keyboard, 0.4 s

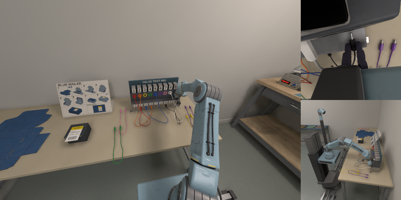R 242 572 771, -7 90 43, 99 0 15, 12. Base. Camera 671, 0 61 79, 100 0 0

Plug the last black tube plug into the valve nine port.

> r23 s5 q1 j1 x10
